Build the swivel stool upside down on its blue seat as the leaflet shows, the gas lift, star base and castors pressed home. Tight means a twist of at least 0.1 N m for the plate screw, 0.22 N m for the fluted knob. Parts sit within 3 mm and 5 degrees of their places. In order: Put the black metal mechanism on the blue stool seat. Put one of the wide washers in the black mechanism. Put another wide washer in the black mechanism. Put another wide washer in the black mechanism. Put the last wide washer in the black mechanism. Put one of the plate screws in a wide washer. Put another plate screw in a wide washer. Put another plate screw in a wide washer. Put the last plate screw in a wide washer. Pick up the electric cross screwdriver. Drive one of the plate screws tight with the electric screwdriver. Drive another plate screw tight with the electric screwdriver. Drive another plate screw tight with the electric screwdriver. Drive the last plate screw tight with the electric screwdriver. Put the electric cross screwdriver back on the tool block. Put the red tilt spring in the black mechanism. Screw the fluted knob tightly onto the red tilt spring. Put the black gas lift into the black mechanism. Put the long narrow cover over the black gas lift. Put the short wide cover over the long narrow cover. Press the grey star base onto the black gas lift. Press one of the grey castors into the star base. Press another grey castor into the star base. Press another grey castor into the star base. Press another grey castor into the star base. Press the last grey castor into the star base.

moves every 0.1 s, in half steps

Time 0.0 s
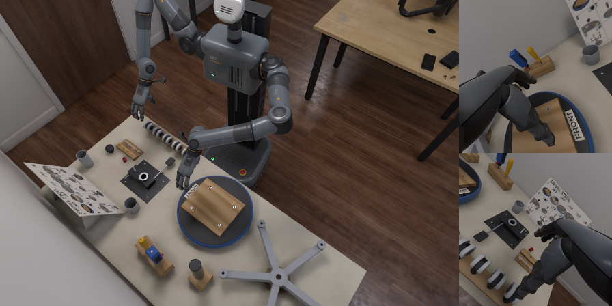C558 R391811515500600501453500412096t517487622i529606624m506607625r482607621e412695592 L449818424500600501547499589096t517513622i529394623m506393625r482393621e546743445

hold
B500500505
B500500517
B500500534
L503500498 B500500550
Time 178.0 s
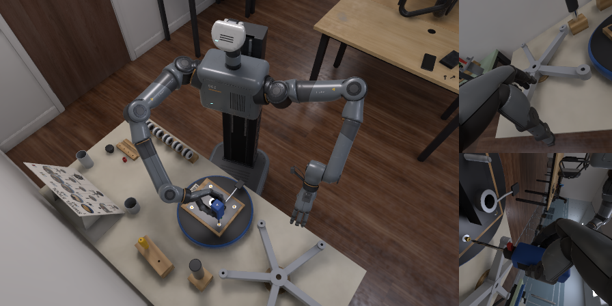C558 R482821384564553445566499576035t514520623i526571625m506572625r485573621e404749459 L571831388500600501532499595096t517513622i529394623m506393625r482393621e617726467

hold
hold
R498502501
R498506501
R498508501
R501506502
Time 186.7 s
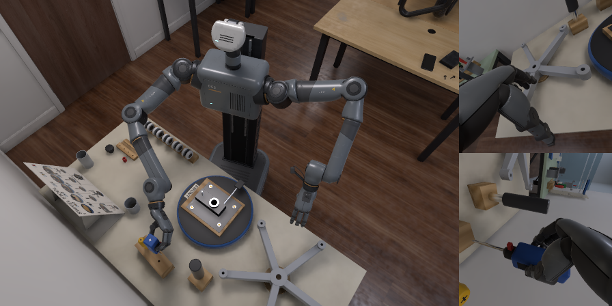C558 R422814345452554431582500442035t514520623i526571624m506572624r485572621e393772474 L571831388500600501532499595096t517513622i529394623m506393625r482393621e617726467

R475520476498534501500
R488532486498530501500t507551475m500484495
R498534494498518501500
R503532501
R502518503
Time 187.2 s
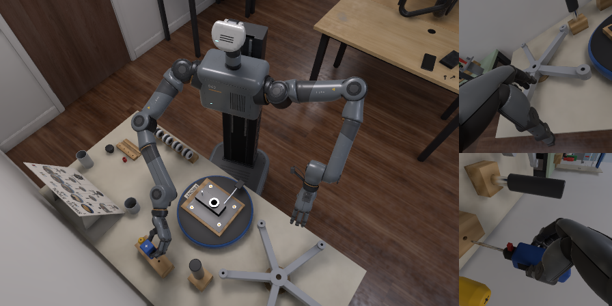C558 R419822343440554441570500429035t513520623i526571624m506572625r485573621e402782471 L571831388500600501532499595096t517513622i529394623m506393625r482393621e617726467

R501504502
hold
hold
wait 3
R503496501
hold
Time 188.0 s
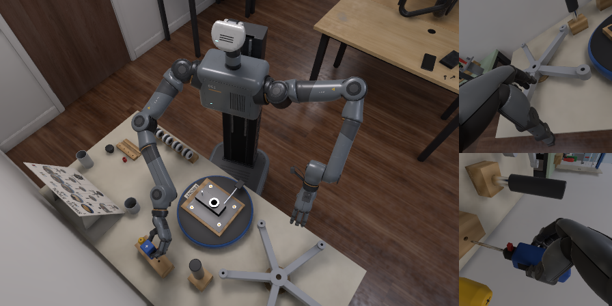C558 R419822343440554441570500429035t513520623i526571624m506572625r485573621e402782471 L571831388500600501532499595096t517513622i529394623m506393625r482393621e617726467

hold
hold
R499506503497500499500
R499514503496500498500
R499520503497500499500
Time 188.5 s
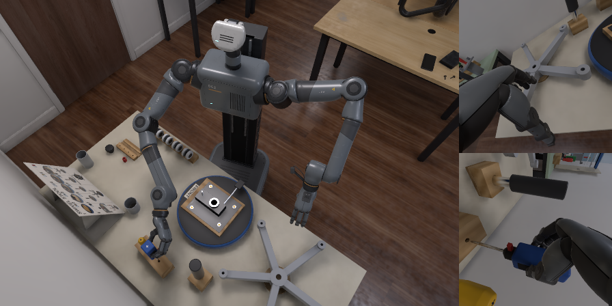C558 R419825343440553440570498429035t513520623i526571624m506572625r485573621e403784471 L571831388500600501532499595096t517513622i529394623m506393625r482393621e617726467

R501520502
R501522502
R499528503
R499538503
R498548501
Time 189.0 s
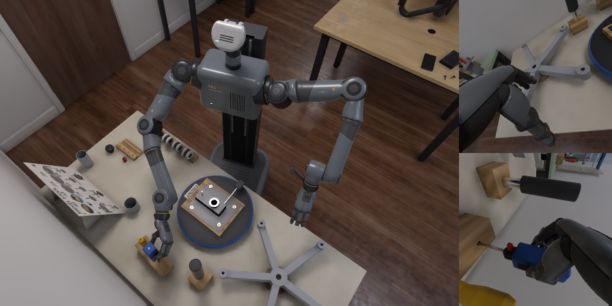C558 R419832344440553440570498429035t513520623i526571624m506572625r485573621e406789472 L571831388500600501532499595096t517513622i529394623m506393625r482393621e617726467

R500550500
R501540502
R499528503
R498518501
R501508502
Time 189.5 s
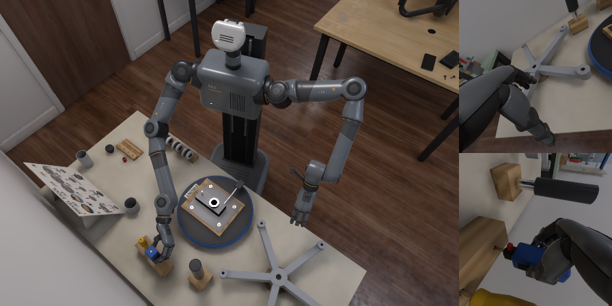C558 R419843344440553440570498429035t513520623i526571624m506572625r485573621e412795472 L571831388500600501532499595096t517513622i529394623m506393625r482393621e617726467

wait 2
R498498501
Rt506541485i498478493m500487496r500495499
Rt502515497i499492498m500495499r500498500
Rt500499500i500501500m500501500r500501500
Ri500501500
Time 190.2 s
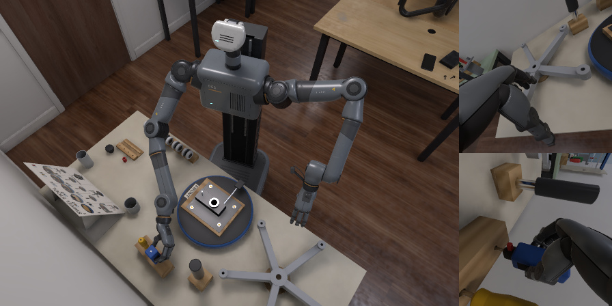C558 R419843344440553440570498429039t514517623i526572625m506573625r485574621e413795473 L571831388500600501532499595096t517513622i529394623m506393625r482393621e617726467

Rt499499500i500502500m500502500r500502500
Rt499499500i500502500m500502500r500503500
Rt500495499i500505500m500506500r499506500
Rt502491500i501510500m500510500r499510500
R502502499t503494500m500508500
Rt503498501i500504500m500503500r500503500
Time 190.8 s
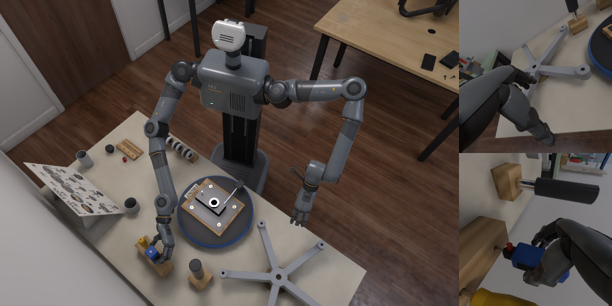C558 R419842344440553440570498429054t514511623i527580625m506582625r484582621e413795472 L571831388499600501532499595096t517513622i529394623m506393625r482393621e617726467

Rm500499500r500499500
Rt501502500i500499500r500498500
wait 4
R498500501
R497500502
hold
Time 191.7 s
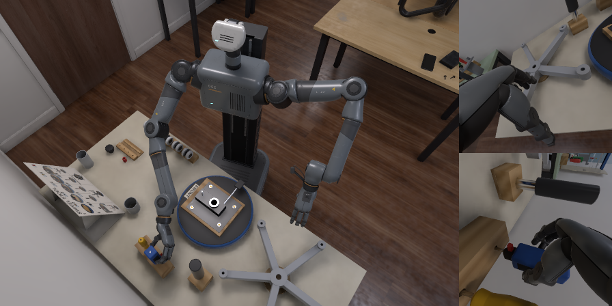C558 R419843344440553440570498429054t517512623i527582625m506582625r484583621e413795473 L571831388499600501532499595096t517513622i529394623m506393625r482393621e617726467

hold
R500500500
R501498502t500503500i500497500m500497500r500497500
R509492511t500505500i500495500m500495500r500495500
R519482521m500495500r500495500
R529472533t500504500m500498499r500496500
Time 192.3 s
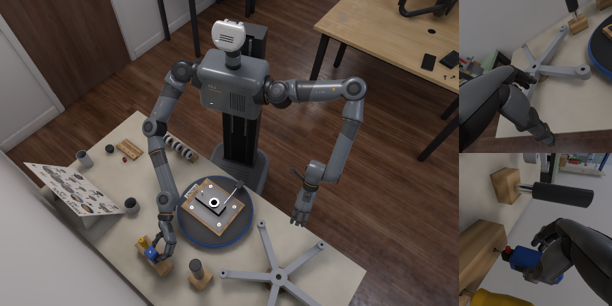C558 R422840347440553440570498429045t517516623i526578625m506577625r485578621e410795474 L571831388499600501532499595096t517513622i529394623m506393625r482393621e617726467

R535466546499500498500t501517498i499491499m500495499
R516470564503500493500t500501500i500499500m500499500
R488476580506500487500t501510498i499493499m500496499
R471482594506500484500t500493501i500503500m500501500
R464482598508500483500
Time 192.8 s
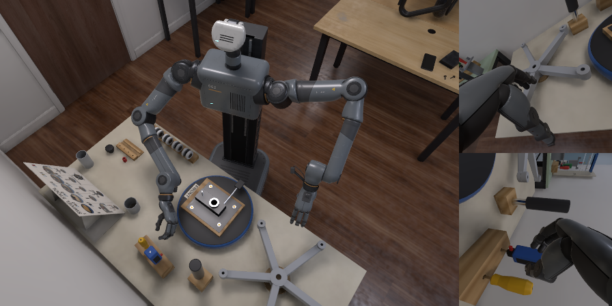C558 R422833368446561441570494429034t517523623i526573624m506574624r485576621e396794489 L571831388499600501532499595096t517513622i529394623m506393625r482393621e617726467

R463484599509500482500
R462488598509500482500
R459490597511500483500
R456492596511502483500e451438585
R453496596512500485500e458430585
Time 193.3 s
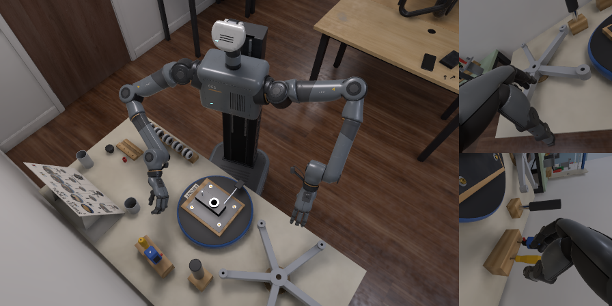C558 R412831395457573447569489428041t517518624i526576624m506576624r485576621e380782514 L571831388499600501532499595096t517513622i529394623m506393625r482393621e617726467

R449500594512500485500e470428585
R447502593513500484500
R445504591513500484500
R443506591512502482500
R443508591513502484500
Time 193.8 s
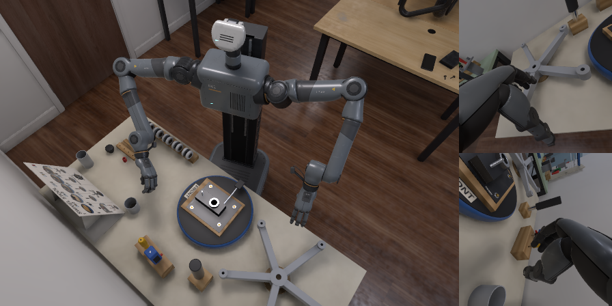C558 R399832421469585457566486426041t517518624i526576624m506576624r485576621e375760536 L571831388499600501532499595096t517513622i529394623m506393625r482393621e617726467

R444512593514500486500
R446514589514500488500
R450514581514500488500
R455514570512500489500
R458516566512500492500
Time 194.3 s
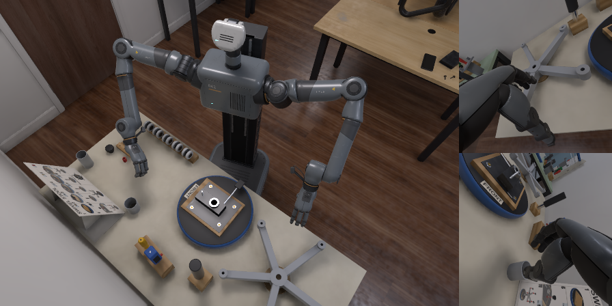C558 R387835442479592466565487425041t517518624i526576624m506576624r485576621e379742547 L571831388499600501532499595096t517513622i529394623m506393625r482393621e617726467

R454522571513500491500e513478523
R448528578515500490500e511492524
R440536580515502490500e508496519
R437542575515502490500e502502506
R434550568517500489500e494510492
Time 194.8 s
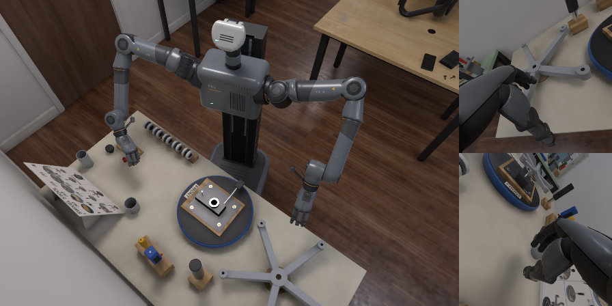C558 R373843463487597478564491424041t517518624i526576624m506576624r485576621e381739552 L571831388499600501532499595096t517513622i529394623m506393625r482393621e617726467

R433556561519500489500e489536488
R432560553519500489500e491560497
R433566551519500489500
R436566548521500491500
R442562539517500493500
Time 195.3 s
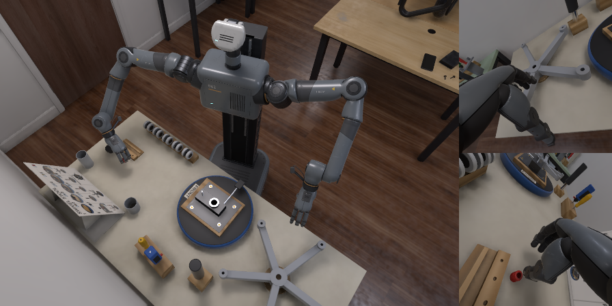C558 R354862481498600497563498423041t517518624i526576624m506576624r485576621e379755549 L571831388500600501532499595096t517513622i529394623m506393625r482393621e617726467

R463548524512500497500 L502500499
R483534511506500498500
R495516503
R498504501
hold
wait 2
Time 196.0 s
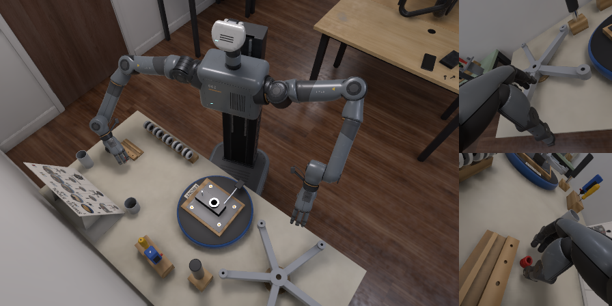C558 R350868483500600501564501423041t517518624i526576624m506576624r485576621e379765546 L571831388500600501532499595096t517513622i529394623m506393625r482393621e617726467

R500502500
R501514502
R501526502
R500530500501500502500
R499526498
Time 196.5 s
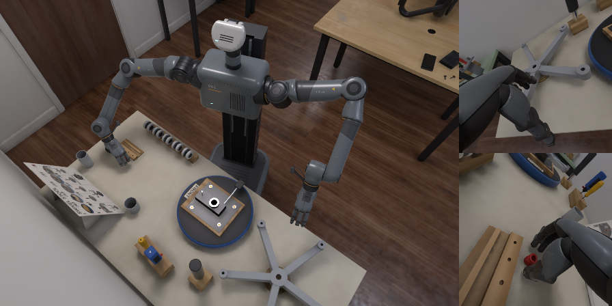C558 R351873483500600501563501423041t517518624i526576624m506576624r485576621e379768545 L571831388500600501532499595096t517513622i529394623m506393625r482393621e617726467

R500514500
L500500500
hold
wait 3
Rt500506500i500496500m500496500r500495500
hold
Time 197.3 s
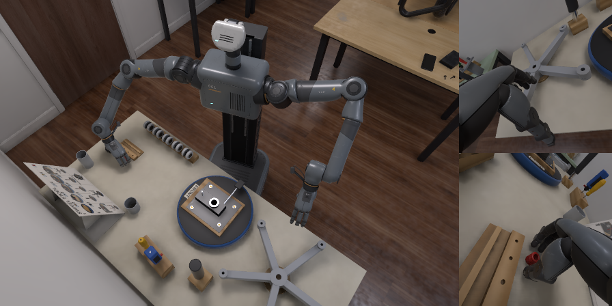C558 R351874483499600501564501423039t517519624i526575624m506575624r485575621e379770544 L571831388500600501532499595096t517513622i529394623m506393625r482393621e617726467

Ri500496500m500496500r501494500
Rt500504500i500496501m500496501r501494500
Rt500504500m500496501r501494500
Rt500504500i500496500m500495500r501494500
Rt500504500i499493500m500494500r501494500
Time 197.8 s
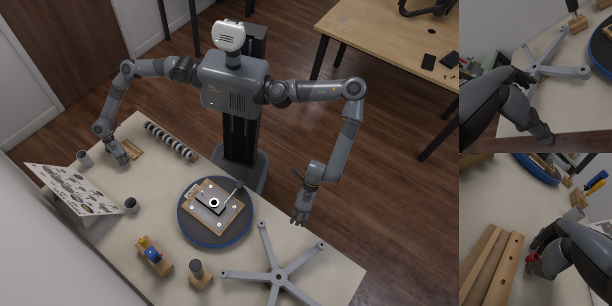C558 R351874483499600501564501423026t517526624i526569625m506569625r486567621e379770544 L571831388500600501532499595096t517513622i529394623m506393625r482393621e617726467

Rt500504500m500494500r501494500
Rt499504500i499494500m500495500r501494500
Rt499505500i499493500m500494500r501494500
Rt499500500i499493500m500499500r501494499
Rr501494499
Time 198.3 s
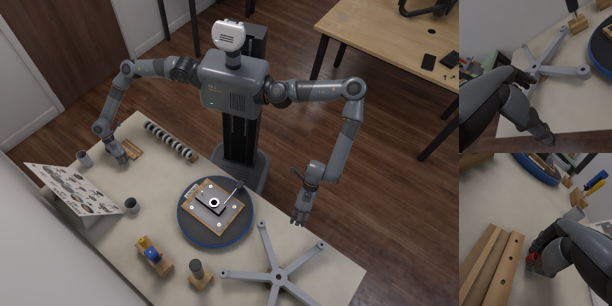C558 R351874483499600501564501423014t516530624i525560626m506562626r487556621e379770544 L571831388499600501532499595096t517513622i529394623m506393625r482393621e617726467

Rt501510497i500496498m500497498r500498500
Rt502517495i500495497m500495498
Rt502513497i500497498m500496499
R500500500t502512497i500495498m500495498
Rt502513497i499493498m500494498
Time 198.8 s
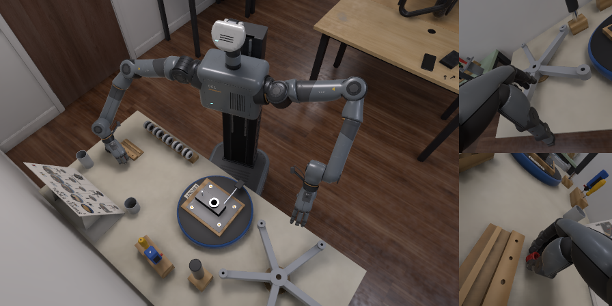C558 R350874484499600501564501423012t517532623i525560625m506562625r487554621e379770544 L571831388500600501532499595096t517513622i529394623m506393625r482393621e617726467

Rt502514496i499492497
hold
R500492500
R498478501
R511460495500498500500 L500500500
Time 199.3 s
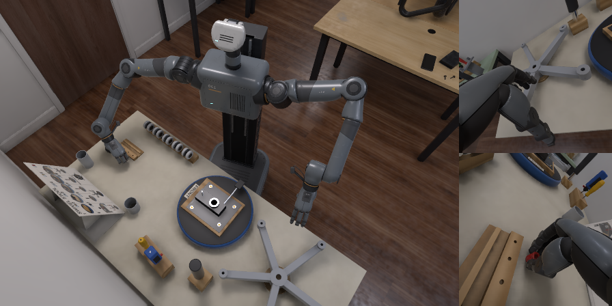C558 R350872483499600501563501423012t517532624i525559625m506562625r487554621e379768545 L571831388500600501532499595096t517513622i529394623m506393625r482393621e617726467

R535446484500494500500
R558444468500492500500
R577452456500492500500
R588460449499490498500
R593466448499490498500
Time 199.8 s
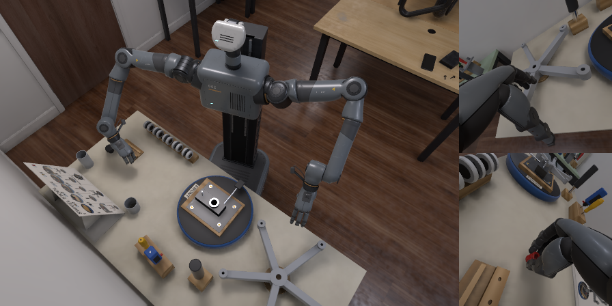C558 R367859474499600501569501428012t517532624i525559625m506562625r487554621e378754546 L571831388500600501532499595096t517513622i529394623m506393625r482393621e617726467

R591468449500492500500
R592468451500490500500m500493497
R591466449499490498500t501515495i499491497
R591468449499490498500i499492497
R591468449499490498500t501513496
